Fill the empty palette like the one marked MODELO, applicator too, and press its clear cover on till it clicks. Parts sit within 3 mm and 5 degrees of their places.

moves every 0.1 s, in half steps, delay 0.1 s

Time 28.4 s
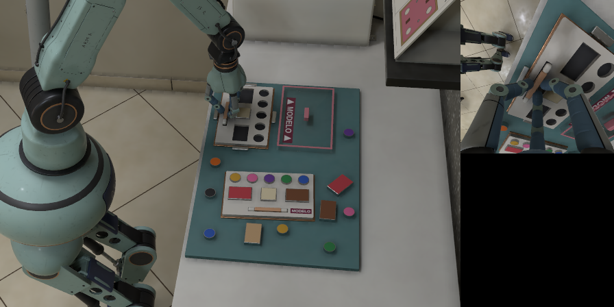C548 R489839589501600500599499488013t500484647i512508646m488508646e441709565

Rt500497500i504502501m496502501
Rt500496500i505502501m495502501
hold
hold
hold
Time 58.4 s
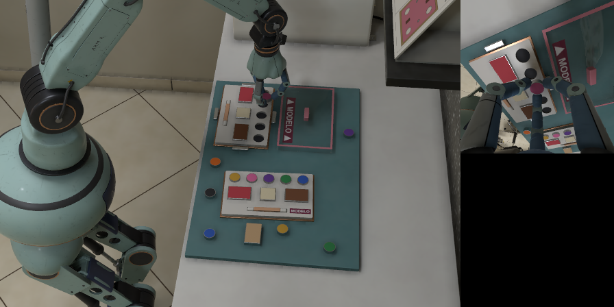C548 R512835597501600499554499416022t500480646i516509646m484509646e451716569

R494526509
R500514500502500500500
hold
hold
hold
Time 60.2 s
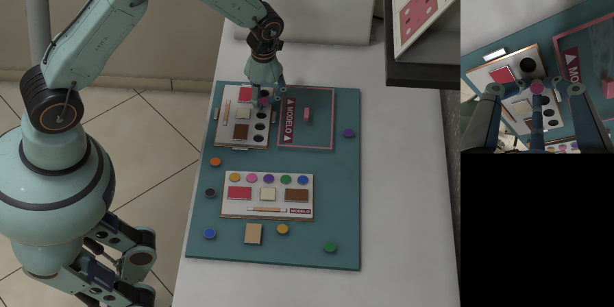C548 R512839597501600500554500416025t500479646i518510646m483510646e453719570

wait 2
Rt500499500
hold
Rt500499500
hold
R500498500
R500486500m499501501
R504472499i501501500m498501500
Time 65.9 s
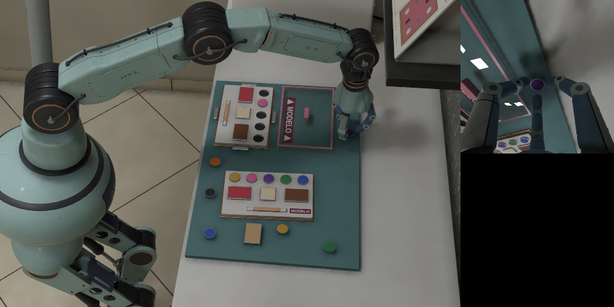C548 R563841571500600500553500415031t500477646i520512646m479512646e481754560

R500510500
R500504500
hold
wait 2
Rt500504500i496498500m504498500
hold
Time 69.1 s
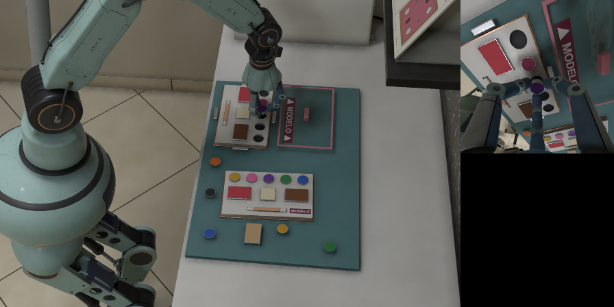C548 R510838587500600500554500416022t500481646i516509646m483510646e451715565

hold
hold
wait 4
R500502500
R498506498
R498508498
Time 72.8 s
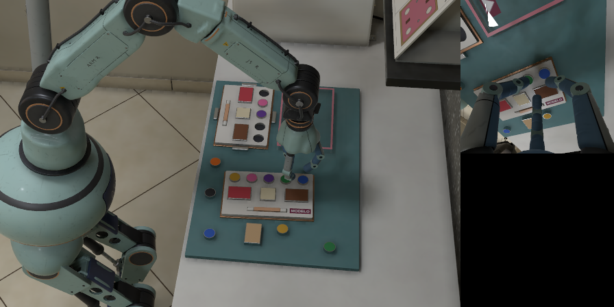C548 R530830527500600500553500415031t500477646i520512646m479512646e459721540

R532502403
R530500404
R530500402
R530502404500500498500
R529502410
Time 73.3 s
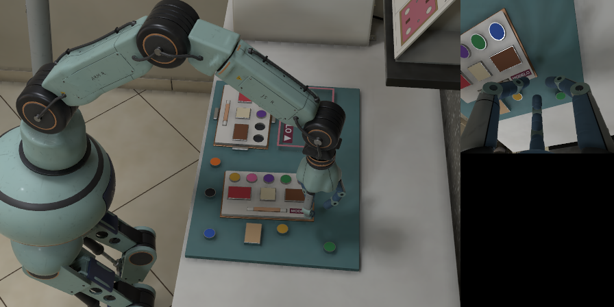C548 R540831498500600500553500415031t500477646i520512646m479512646e466732528

R524504425
R518508440
R512512462
R506512479
R504506493
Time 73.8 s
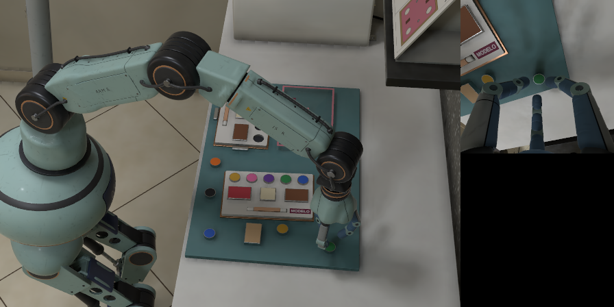C548 R544833486500600500553500415031t500477646i520512646m479512646e470741520

hold
R500500500
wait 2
R500512500
R500524500
R500532500
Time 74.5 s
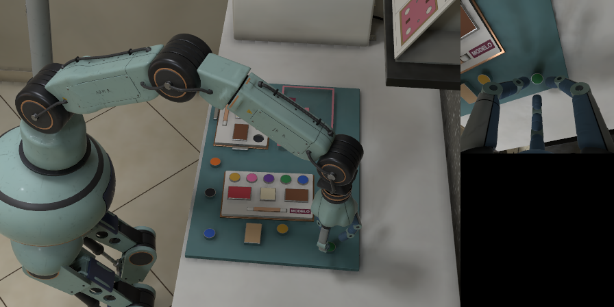C548 R544836486501600500553499415031t500477646i520512646m479512646e470743520

R500530500
R500526500
R500518500
R500510502
hold
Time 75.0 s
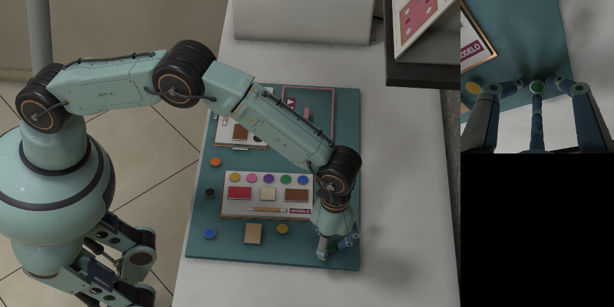C548 R544841486501600500553500415031t500477646i520512646m479512646e472745519

R500500500
hold
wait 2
Rt500504500i496498500m504498500
hold
Rt500504500i496498500
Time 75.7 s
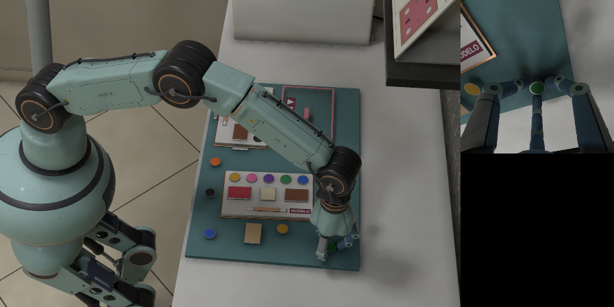C548 R544842486501600500553499415026t500479646i518511646m481510646e472745519

Ri498499499
Rt500503499i496497498m505498498
hold
Rt500504499i496497499m505497498
hold
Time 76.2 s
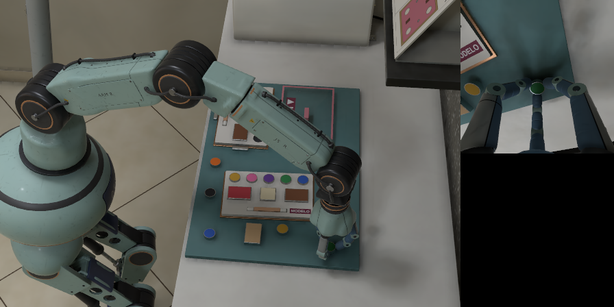C548 R544842486501600500553499415022t500481646i517510646m483510646e472745519

hold
Ri495498498
hold
R500492500
R500476500
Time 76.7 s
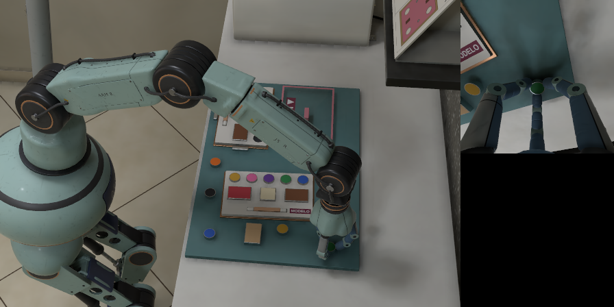C548 R544841486501600500553500415022t500481647i516510646m483509646e471745519

R495458515
R485446542
R476452568
R467472589
R463488601
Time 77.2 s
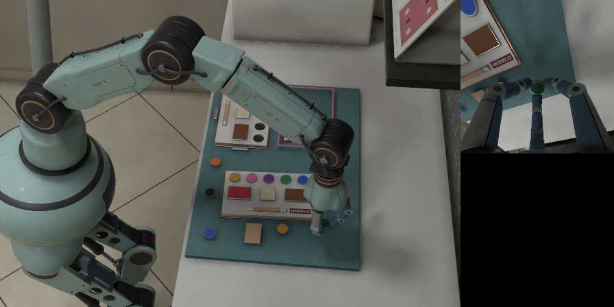C548 R539830500501600500553499415022t500481647i516510646m483509646e465731528

R463496603500500502500
R462500604
R463500603
R463500603
R464500603
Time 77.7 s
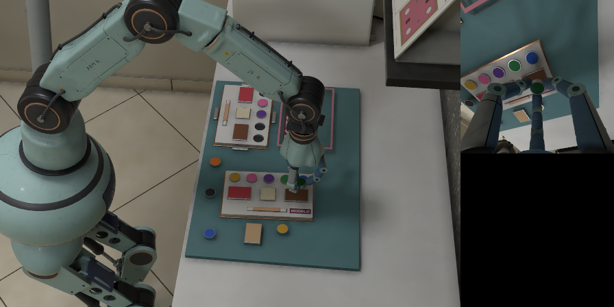C548 R528830528501600499553499415022t500481647i516510646m483509646e457719541

R464500603502498500500
R463500603
R463498603
R463498601
R463502601
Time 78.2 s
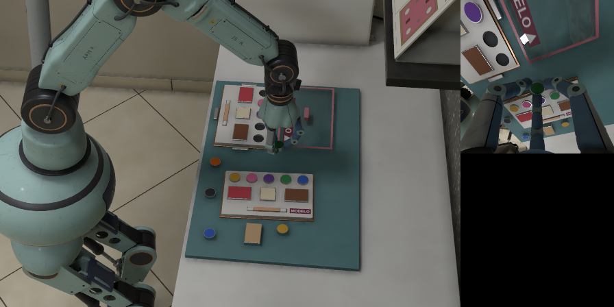C548 R516830559501600499554499416022t500481647i516510646m483509646e449713552

R463506601
R470514588
R476526565
R486534540
R494530517
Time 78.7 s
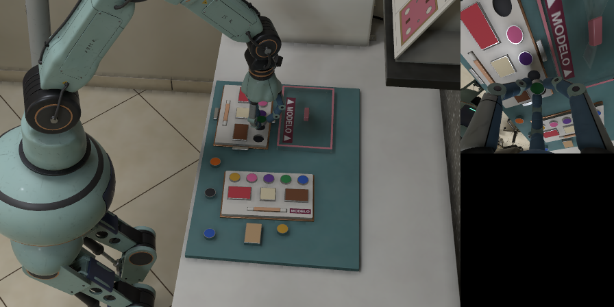C548 R509836577501600500554499416022t500481647i516510646m483509646e448713560

R500520502
hold
hold
hold
R500500500
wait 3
R500502500
R500504500
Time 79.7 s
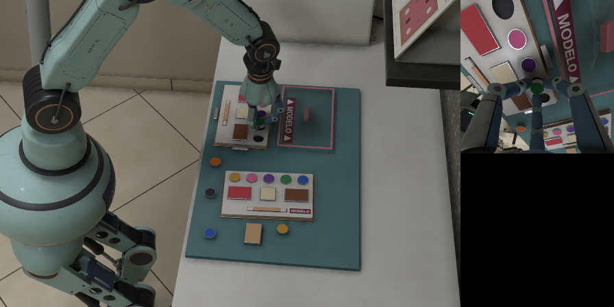C548 R509838577501600500554500416022t500481647i516510646m483509646e450714561

R500506500
R500508500
R500506500
R500504500i497498499m503498499
Rt500501500i499499500m501499500
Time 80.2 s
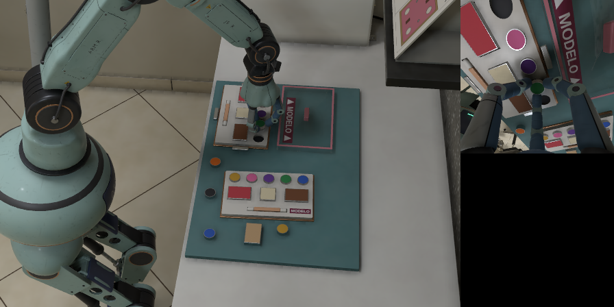C548 R509839577501600500554500416022t500481647i516510646m483509646e451715561

Rt500499500i501501500m499501500
Rt500496500i503502500m497502500
hold
hold
Rt500498500
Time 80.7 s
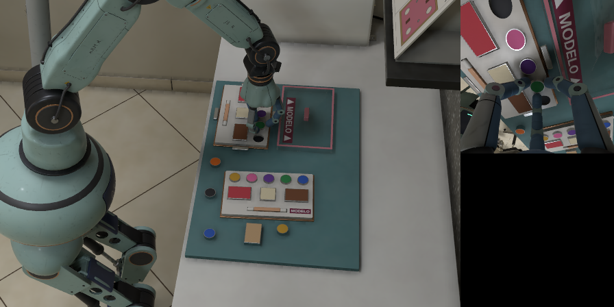C548 R509839577501600500554500416029t500478647i519512647m480511647e451715561

hold
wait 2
R500484500
R497470495i501500500
R488462469
R476464440
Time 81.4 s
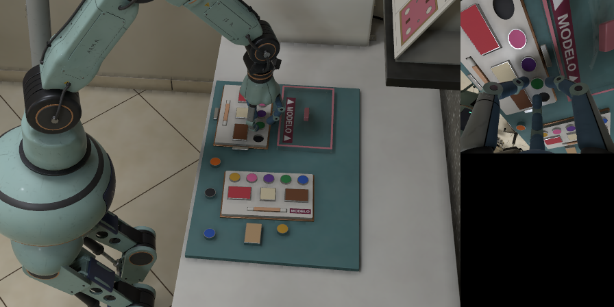C548 R508835576501600500554500416031t500476647i520512647m480511647e447712559

R468474418
R464490407
R461498402
R461500404
R461500404498502502500
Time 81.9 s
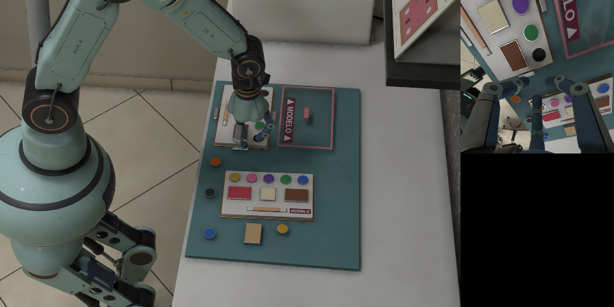C548 R498831549501600501554500416031t500476647i520512647m480511647e438706549

R461498402
R463500404
R463500404
R463500402
R461500404
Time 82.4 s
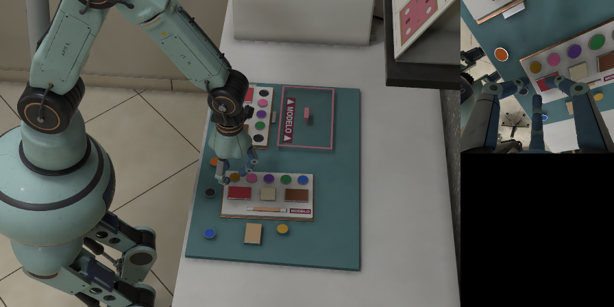C548 R488831522501600500553500415031t500476647i520512647m480511647e434704541

R462500406
R465502411
R471506425
R478508440500502500500
R484510460
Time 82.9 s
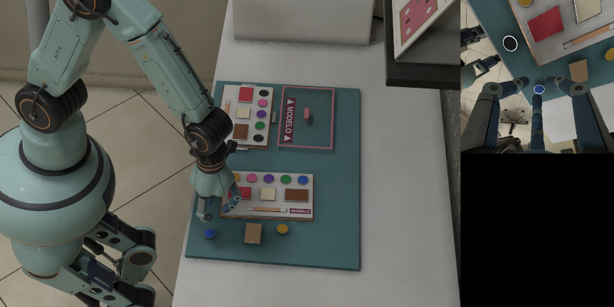C548 R480831500501600500553500415031t500476647i520512647m480511647e433704533

R490510478
R498506491
hold
R500500500498500500500
hold
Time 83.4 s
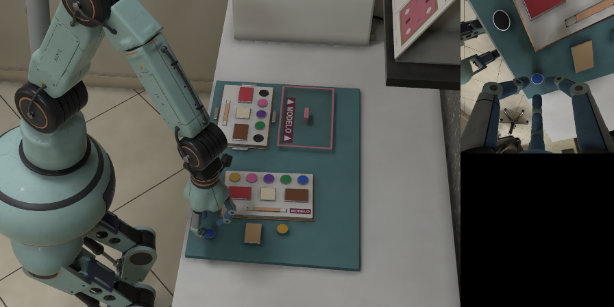C548 R479833497500600500553500415031t500476647i520512647m480511647e434705532

hold
R500514500
R498526498
R498532498
R500532500
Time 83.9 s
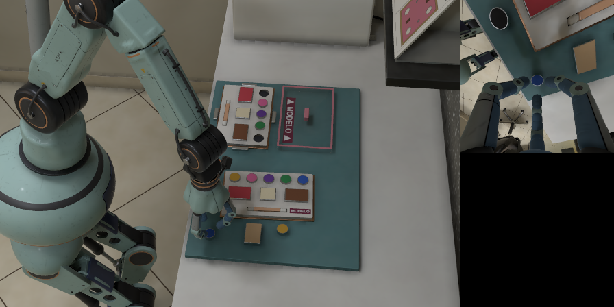C548 R479838496501600499553499415031t500476647i520512647m480511647e437707530

R500526500
R500518500
R500508500
R500504500
hold
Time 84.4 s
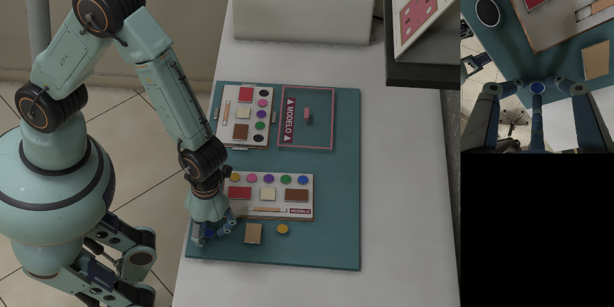C548 R479842496501600499553499415031t500476647i520512647m480511647e439709528

hold
hold
Rt500505500i496497500m504498500
hold
Rt500505500i496497500m504498500
Rt500504498i495498498m505497498
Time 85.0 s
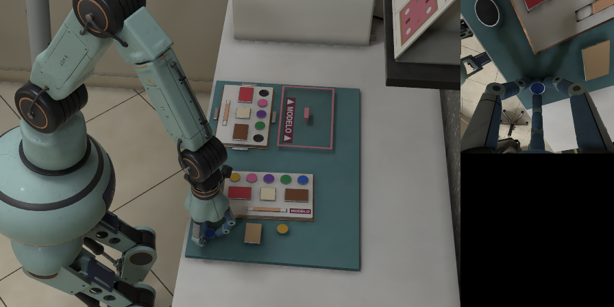C548 R479842496501600499553499415024t500480647i518510647m482510647e439709528

Ri495497497
Rt500505498i494497497m506497497
Rt500504499i495497498
Rm505497498
hold
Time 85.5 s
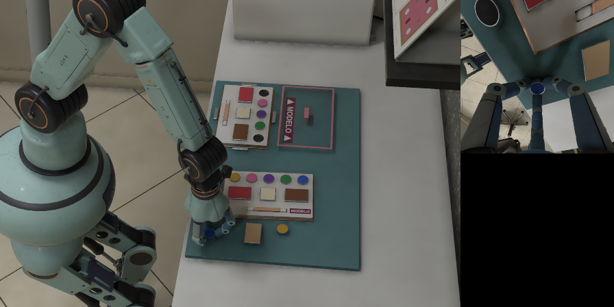C548 R479842496501600499553499415022t500481646i517510646m483509646e439709528

hold
R500486500
R501468504
R508452520
R518444542
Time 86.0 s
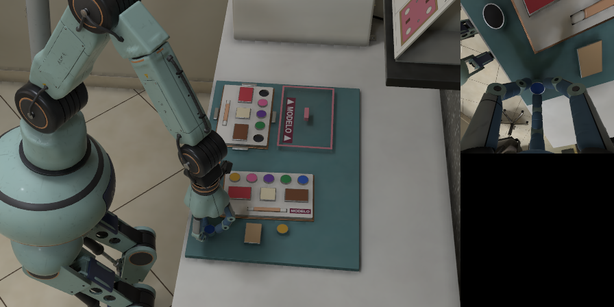C548 R480834499501600499553499415022t500481647i517510646m483509646e435706532

R529458567
R538480585
R542494592502498500500
R542498592
R542500594
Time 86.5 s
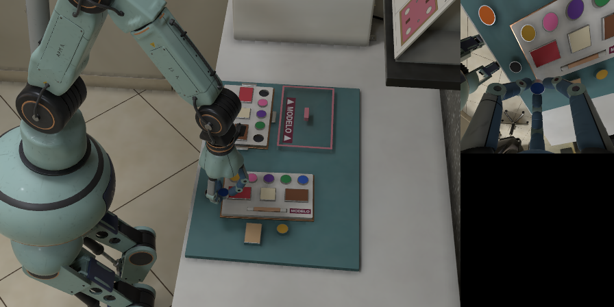C548 R490830523500600499553499415022t500481647i517510646m483509646e433703541

R540502594
R542502594
R540500592
R542500594500498500500
R540502592
